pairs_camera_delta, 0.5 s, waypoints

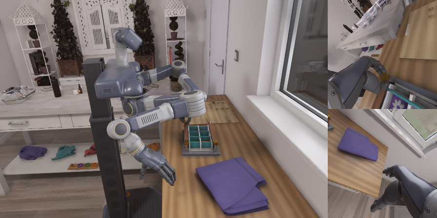R -26 252 816, 6 92 40, 99 1 -15, 96, tips 15 -12 123, 21 106 124, 4 106 125, -13 107 122, -28 104 102. L 144 81 1461, 3 90 43, 69 29 -66, 21, tips 16 -28 124, 24 -64 125, 7 -64 125, -10 -41 57, -22 -41 51. Base. Camera 755, -5 -92 -40

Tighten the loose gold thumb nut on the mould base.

R: position x=+0 y=+0 z=+0 | L: position x=-1 y=+0 z=+0 rotation rx=-3.4 ry=-52.2 rz=-22.8 grip=+11 thumb thumb_x=+0 thumb_y=+5 thumb_z=+0 index index_x=+0 index_y=-6 index_z=+0 middle middle_x=+0 middle_y=-7 middle_z=+0 ring ring_x=+0 ring_y=+1 ring_z=+4 little little_x=+0 little_y=+1 little_z=+4 | base forward=+0 left=+0 turn_left=+0.0
